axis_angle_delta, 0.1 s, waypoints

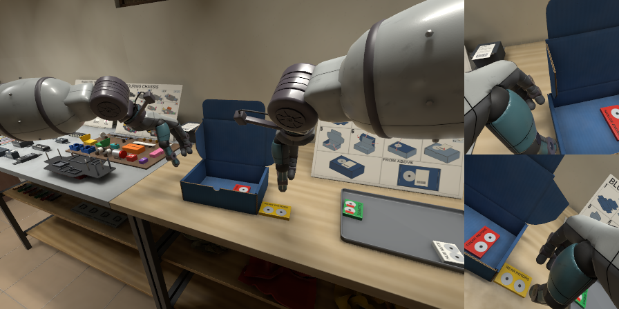R 600 -182 978, -1 0 -100, 100 9 -1, 38, tips 21 29 153, 30 87 155, 6 87 154. L 626 149 980, 5 -38 -92, -98 -19 3, 64, tips 21 -16 153, 30 -101 155, 6 -101 155. Base. Camera 116 -264 1279, 82 38 -43, 40 -92 -4

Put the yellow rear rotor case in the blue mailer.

right position: -0.1 -0.1 -0.1; rotation: -0.62 0.12 -0.77 0.5; gripper: 7.0; thumb: 0.0 -1.6 0.0; index: 0.0 1.7 0.0; middle: 0.0 1.7 0.0
left position: -0.1 -0.1 0.1; gripper: 6.4; thumb: 0.0 0.0 0.0; index: 0.0 -0.1 0.0; middle: 0.0 0.0 0.0
base: 0.0 0.0 0.0
